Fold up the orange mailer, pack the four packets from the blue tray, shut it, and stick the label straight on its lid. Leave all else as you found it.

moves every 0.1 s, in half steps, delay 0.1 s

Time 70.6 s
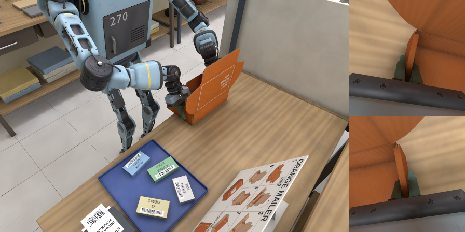C547 R515695430532589466427500432010e435620413 L563692473535586464428500430009e539648570

L498532500500498500508
L498536500e484514500
L500540498e481516502
L500540498
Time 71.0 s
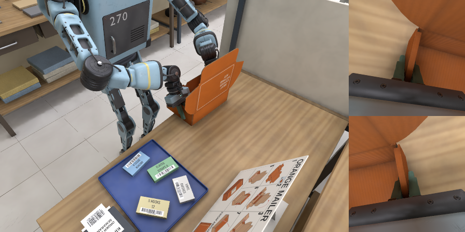C547 R515695430531589466427500432010e435620413 L562694473534588465429499430011e538648569

L502538498495498495500
hold
hold
R500508498 L503520497493498494506
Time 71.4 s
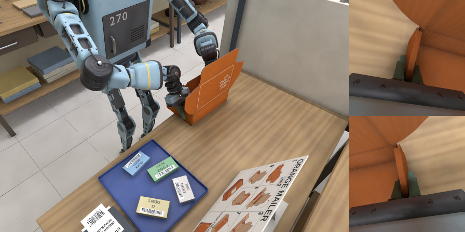C547 R515695430531589466427500432010e435620413 L562695473532589467429500430010e538648568

R500506498 L503510497
R500504498 L503506497
hold
hold
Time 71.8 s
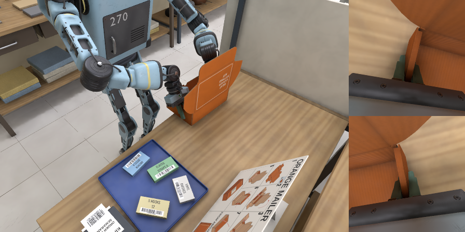C547 R515695430532588465427500432010e435620413 L562695473533588466429500430010e538649569

hold
hold
hold
B502498501
B509493505
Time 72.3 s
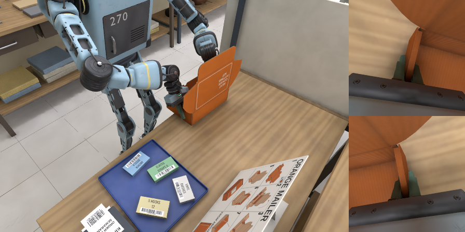C547 R515694430533588465427500432010e435620413 L562694473533588465429499430010e538649569

B518487510
B528480514
B535474518
B540470520
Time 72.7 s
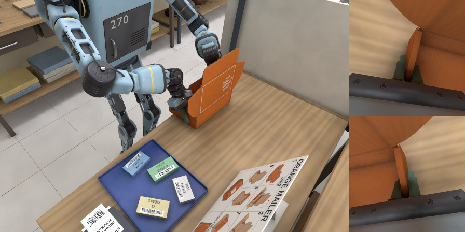C547 R519694423533588466429499430010e439620404 L566694467534588467431499428010e538649563

B542469522
B542469522
B540471521
B536474518
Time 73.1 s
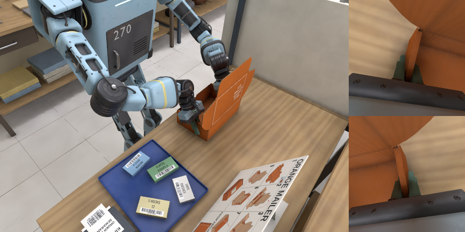C547 R531695405535588469434500425010e452620382 L574695453536588470436500423010e539648547

B529479515
B520484511
L504508499494498492500 B511491506
hold
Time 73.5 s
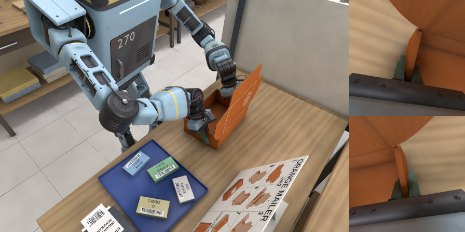C547 R538695394536589471437500422010e461620367 L579695444537589472439500420010e541648536

hold
hold
hold
hold
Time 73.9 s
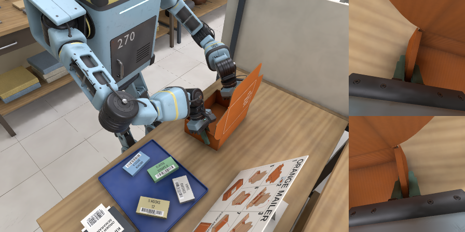C547 R539694394537588470437500422010e462620366 L579694444537588471439499420010e541648535

R502500498500500500500 L502500498500500500500
hold
hold
hold
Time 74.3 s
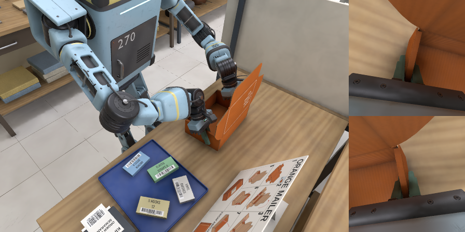C547 R539694394536588470437500422010e462620366 L580694443537588471439499421010e542648534

R500502502500500500540 L500502500498500500526
R500504502500500500540
R500504502498498500540
R500504500500498500540
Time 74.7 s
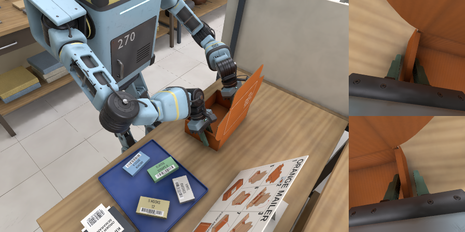C547 R539694394536588470437500422038e462620366 L580694443537588470439499421034e542648535

R498504500500500500531
hold
hold
hold
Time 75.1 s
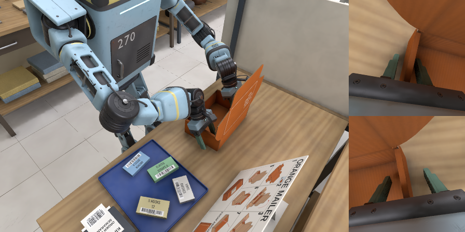C547 R539694394536588470437499422076e462620366 L580694443537588470439499421036e542648535

hold
R500506502 L498506502
R500512502 L498512502
R500518500 L500518502
R500524500 L500522500
R498524500 L500524500500500498500
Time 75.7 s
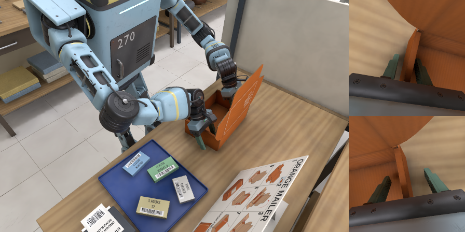C547 R539695394536589471437500422076e462620366 L580694443537588470439499421036e542648535

hold
R498492502495498495500 L494498507497498495500
R494446509492494492500 L486460515496498491500
R485406511496504489500 L482424525494492492500
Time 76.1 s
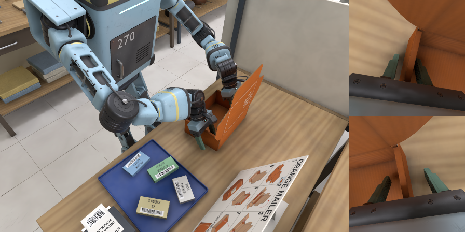C547 R538694395535589472438500421076e462619364 L578694445535589472440499420036e542648536

R465396509510520494500 L480410534493484503500
R447420498521534499500 L481424547495476513500
R442438485526546502500 L488428555496468520500e503490525
R444462475526550504500 L496444565492472519500e496490544
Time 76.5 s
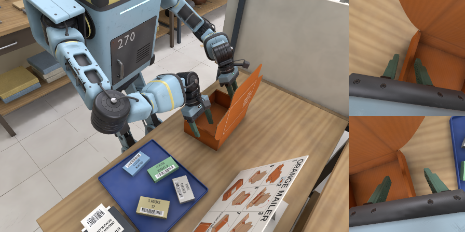C547 R529673396534590474425509434076e454612357 L574676453536589473452493413036e544645543

R450484468526554504500 L505462577487484513500e490478580
R453500465524556503500 L514476585484492509500e483468605
R453504461524556503500 L517484588483496504500e476456616
R453508461523554505500 L517490588483496504500e470446616
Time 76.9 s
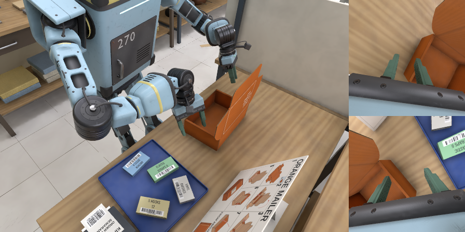C547 R520670390524595479407516467076e447613353 L575668468532590469463481409036e541641557

R456508459523554505500 L518488586483496504500e467432611
R456512459521556505500 L515490563487496503500
R454514459518556504500e450500485 L506496526494498501500
R453518455513556505500
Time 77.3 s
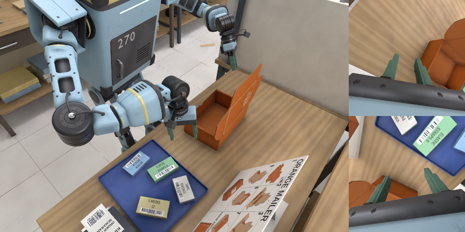C547 R510671381514598488402516511076e435615349 L579665485530586459466469411036e535628580

R453518455511556507500
R450520456511556507500
R450522456511558507500
R450524456511558507500
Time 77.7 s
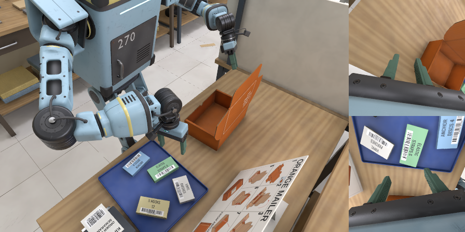C547 R499675371506600493416509553076e424615347 L579665486531585458466469411036e535627581

R452524457511558507500
R466518470509542506500 L500502500
R485508486503518503500
hold
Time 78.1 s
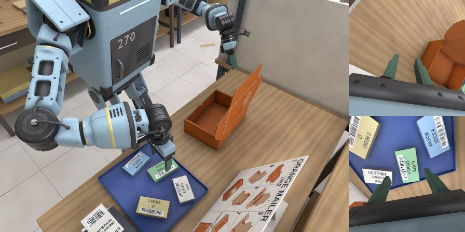C547 R490679362500600500443500582076e415616346 L579665486531585458466469411036e535627581

hold
hold
hold
hold
R499500504
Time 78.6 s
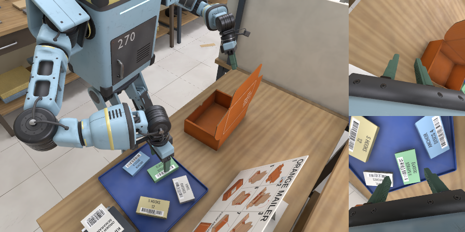C547 R489680362500600500444500583076e415616346 L579665486531586458466469411036e535627581

hold
hold
R498506500 L498498500
R498530500
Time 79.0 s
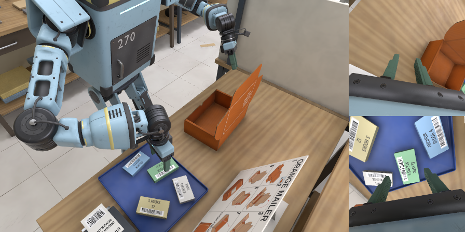C547 R489680363500600500444500583076e415616346 L579665486531586458466469411036e535627581

R500554502 L500500500
R499564504
R500562502
R500552502
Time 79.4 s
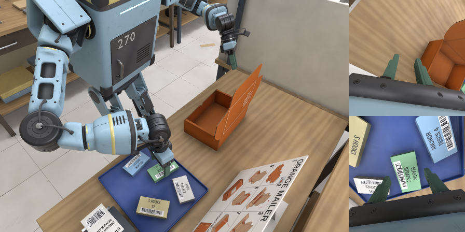C547 R489691363500600500444500583076e415620348 L579665486531586458466469411036e535627581

R500540502e505510505
R500520500
hold
R500500500
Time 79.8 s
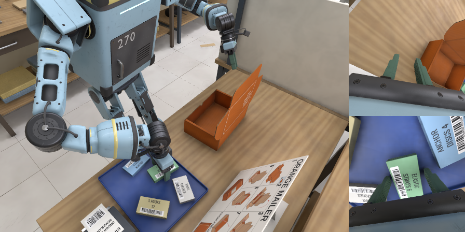C547 R489698363500600500444500583076e416622349 L579665486531586458466469411036e535627581

hold
R500500500500500500494
hold
R500500500500500500494
hold
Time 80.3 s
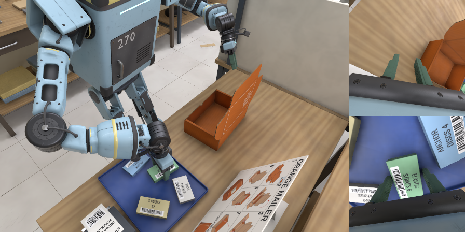C547 R489698363500600500444500583064e416622349 L579665486531586458466469411036e535627581

R500500500500500500494
hold
R500500500500500500494
hold
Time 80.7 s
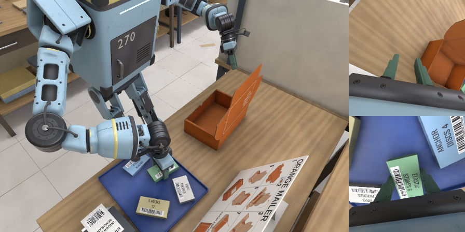C547 R489698363500600500444500583057e416622349 L579665486531586458466469411036e535627581

R500496500500500500494
R500474500
R502450500500502500500
R509436506500510500500
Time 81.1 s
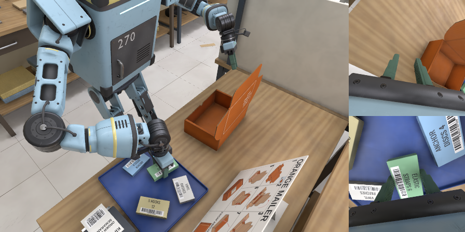C547 R489694363500600500445500583057e416621349 L579665486531586458466469411036e535627581

R519434517500522500500
R537446529500536500500
R550460540502546500500
R554468543502548500500
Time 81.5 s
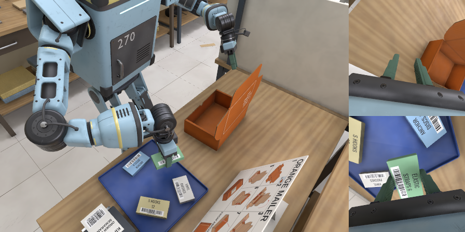C547 R496680369500600500467500595057e422620348 L579665486531586458466469411036e535627581

R552470542500548500500
R550474542500548500500e558504515
R550474540500550500500
R550476542500550500500
